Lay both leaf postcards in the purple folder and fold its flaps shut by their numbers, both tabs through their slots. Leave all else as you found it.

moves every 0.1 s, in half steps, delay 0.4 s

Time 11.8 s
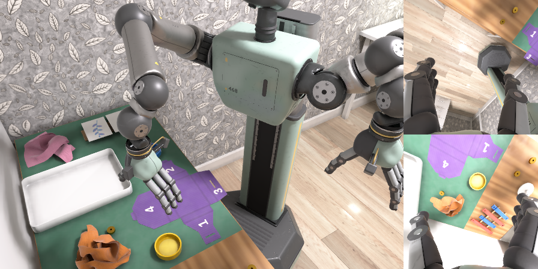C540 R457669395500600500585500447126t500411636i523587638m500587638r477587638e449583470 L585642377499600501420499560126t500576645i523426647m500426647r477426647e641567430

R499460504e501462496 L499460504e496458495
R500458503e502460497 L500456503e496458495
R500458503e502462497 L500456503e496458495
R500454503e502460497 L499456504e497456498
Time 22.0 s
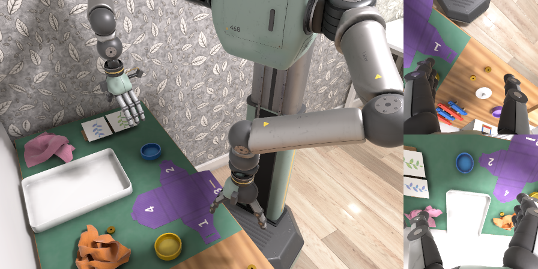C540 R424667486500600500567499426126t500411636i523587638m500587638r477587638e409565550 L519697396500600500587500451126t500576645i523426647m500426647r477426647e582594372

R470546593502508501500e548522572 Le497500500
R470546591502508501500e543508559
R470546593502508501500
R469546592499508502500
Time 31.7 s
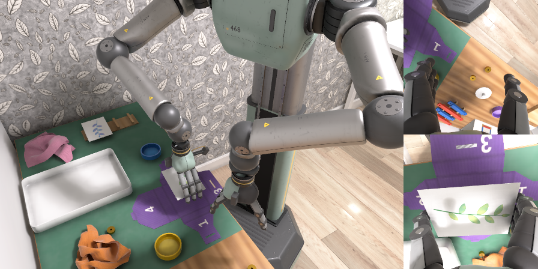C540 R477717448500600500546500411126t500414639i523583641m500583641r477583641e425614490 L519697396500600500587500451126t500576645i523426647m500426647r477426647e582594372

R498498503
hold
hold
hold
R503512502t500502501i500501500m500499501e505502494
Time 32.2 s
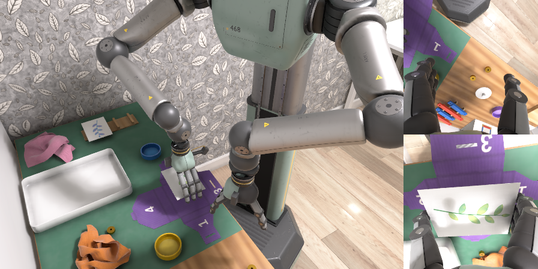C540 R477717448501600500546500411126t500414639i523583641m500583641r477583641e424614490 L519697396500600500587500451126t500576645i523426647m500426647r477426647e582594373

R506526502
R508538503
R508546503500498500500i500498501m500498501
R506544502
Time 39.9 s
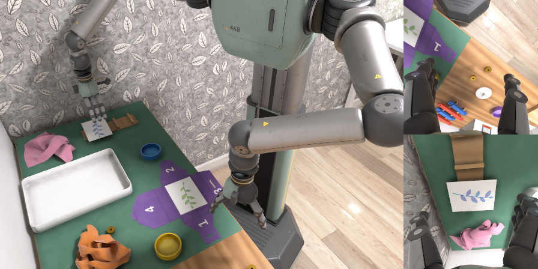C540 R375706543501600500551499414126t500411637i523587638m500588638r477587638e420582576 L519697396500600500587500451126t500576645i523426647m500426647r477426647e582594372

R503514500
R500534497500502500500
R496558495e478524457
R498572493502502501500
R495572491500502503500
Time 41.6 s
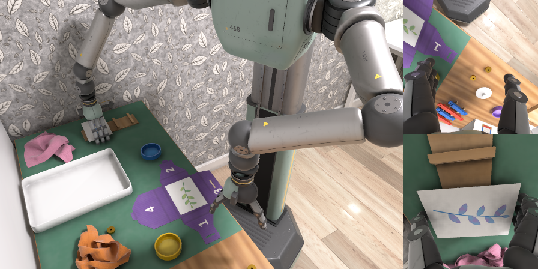C540 R374733540500600500549500413126t500411637i523587638m500588638r477587638e414597558 L519697396500600500587500451126t500576645i523426647m500426647r477426647e582594372

Rt500505504i500494504m500494504r500494504
Rt500501500i500495503m500499500r500495503
Rt500503501i500501499m500498500r500499500
Ri500501499
Rt500503502m500499501r500501499
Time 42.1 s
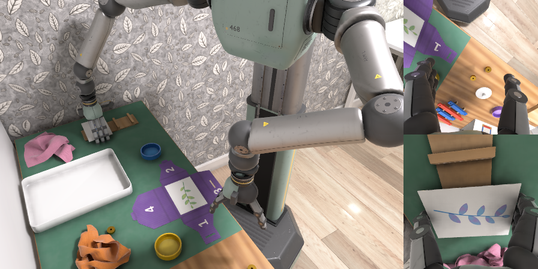C540 R374733540500600500549500413126t500414639i523583641m500584641r477583641e414597558 L519697396500600500587500451126t500576645i523426647m500426647r477426647e582594373

hold
hold
hold
hold
hold
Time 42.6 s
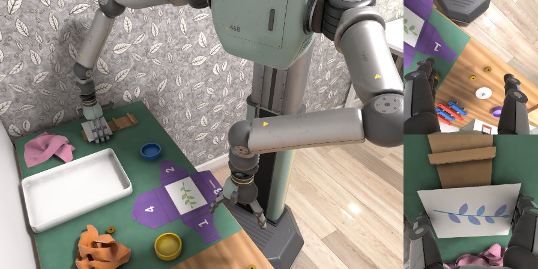C540 R374733540500600500549500413126t500414639i523584640m500584641r477584641e414597558 L519697396500600500587500451126t500576645i523426647m500426647r477426647e582594373

Rr500499501
hold
R502496501
R502492501
R503488500
R503484500
R502478501
R502468501
R504456501
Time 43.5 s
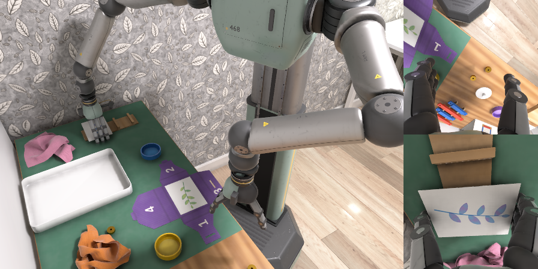C540 R374732540500600500549500413126t500415639i523584640m500584641r477584641e414597558 L519697396500600500587500451126t500576645i523426647m500426647r477426647e582594373

R503450500
R502454501
R502462501
R503476502
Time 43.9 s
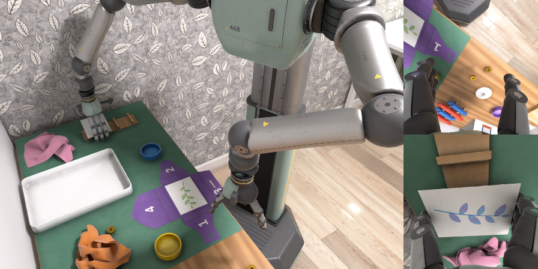C540 R374727540500600500549500413126t500415639i523584640m500584641r477584641e414594561 L519697396500600500587500451126t500576645i523426647m500426647r477426647e582594373

R503490500
hold
hold
R518490486
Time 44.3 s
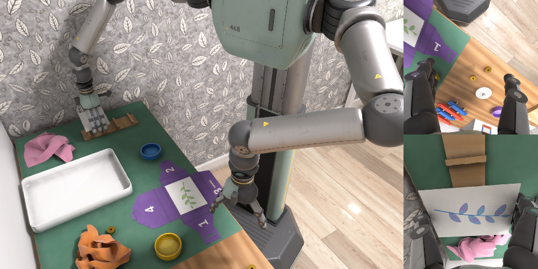C540 R374718540500600500549500413126t500415639i523584640m500584641r477584641e416588567 L519697396500600500587500451126t500576645i523426647m500426647r477426647e582594372

R537482468
R559476450
R573476438
R580482430500502500500
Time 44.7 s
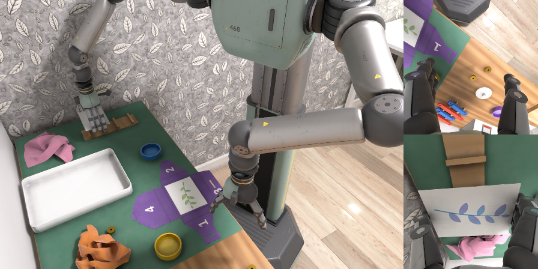C540 R374718540500600500549500413126t500415639i523584640m500584641r477584641e416588567 L519697396500600500587500451126t500576645i523426647m500426647r477426647e582594373

R584492428
R585496427
R582498427e483508464
R582498427
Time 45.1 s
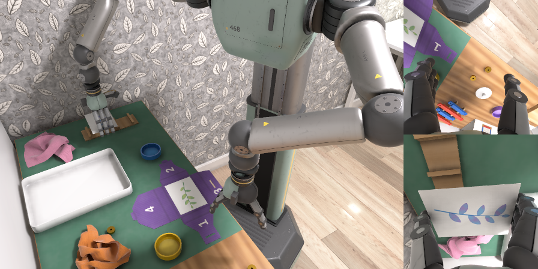C540 R387714529500600500549500413126t500415639i523584640m500584641r477584641e417585570 L519697396500600500587500451126t500576645i523426647m500426647r477426647e582594373

R583498425
R585500429
R583498425498500499500
R585498427
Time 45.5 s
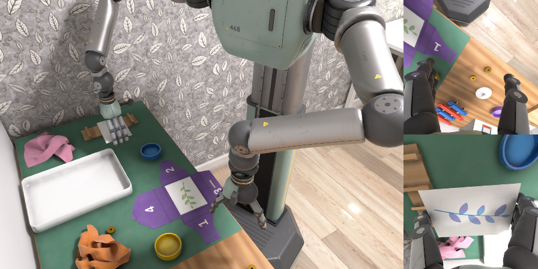C540 R405713513500600500548500412126t500415639i523584640m500584641r477584641e415587566 L519697396500600500587500451126t500576645i523426647m500426647r477426647e582594373

R584498428
R585498427e488528412
R585498427e492528403
R582498427e499530400
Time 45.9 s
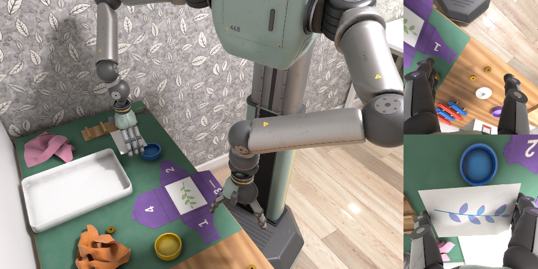C540 R423713497500600500548500412126t500415639i523584640m500584641r477584641e411591555 L519697396500600500587500451126t500576645i523426647m500426647r477426647e582594373

R582498427500502500500e506532398
R584498428
R582498430
R582500430
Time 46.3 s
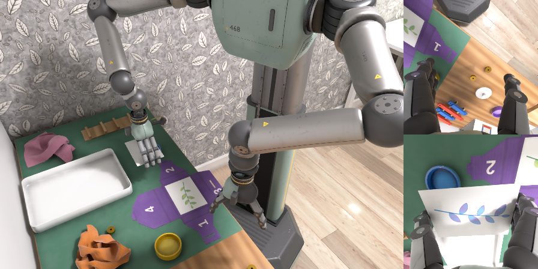C540 R441713481500600500548500412126t500415639i523584640m500584641r477584641e409597537 L519697396500600500587500451126t500576645i523426647m500426647r477426647e582594373

R582502430
R581514431e546530399
R573524435e550530410
R559530450e547530433
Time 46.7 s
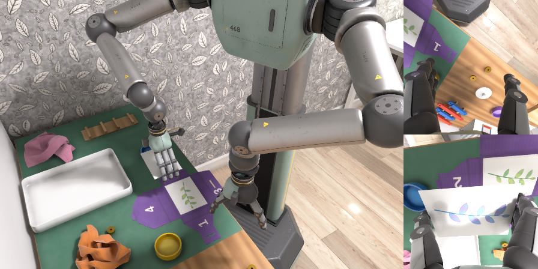C540 R458713466500600500548500412126t500415639i523584640m500584641r477584641e412605515 L519697396500600500587500451126t500576645i523426647m500426647r477426647e582594372

R541526466
R521514486
R507504498
hold
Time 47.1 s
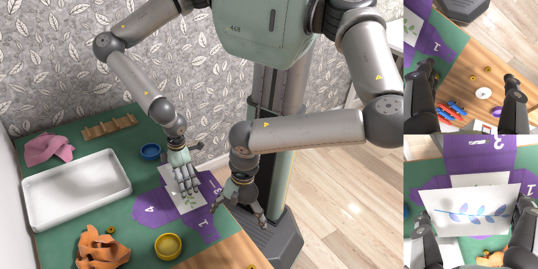C540 R475717451500600500548500412126t500415639i523584640m500584641r477584641e421612494 L519697396500600500587500451126t500576645i523426647m500426647r477426647e582594373

hold
hold
hold
R499500502500502500500
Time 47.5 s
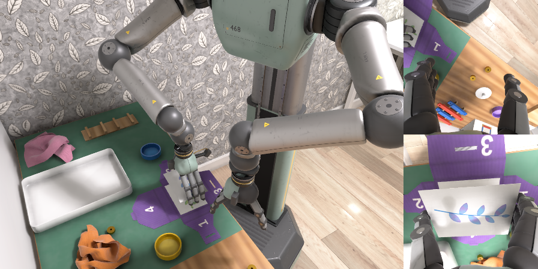C540 R479720448500600500548500412126t500415639i523584640m500584641r477584641e426615489 L519697396500600500587500451126t500576645i523426647m500426647r477426647e582594373

R498500503
hold
hold
hold
R500524503
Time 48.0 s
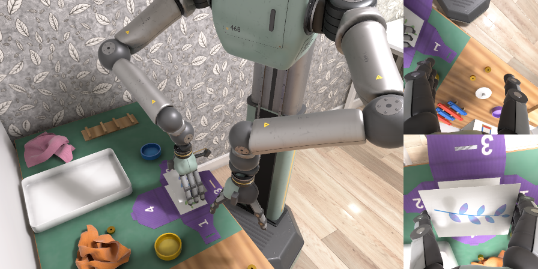C540 R478720448500600500547500412126t500415639i523584640m500584641r477584641e426615489 L519697396500600500587500451126t500576645i523426647m500426647r477426647e582594373

R500550503
R500550503
R499538502
R500528503
R503522502
